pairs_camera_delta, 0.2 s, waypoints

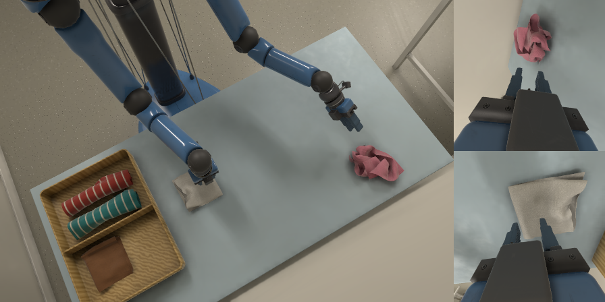R -79 101 1297, 3 31 95, -88 47 -13, 44. L 473 -90 1286, 65 68 35, -40 -10 91, 31. Base. Camera 1318, -4 -31 -95

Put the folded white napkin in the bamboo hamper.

R: position x=+7 y=-2 z=+4 rotation rx=-0.1 ry=+0.0 rz=+0.0 | base forward=+0 left=+0 turn_left=+0.0
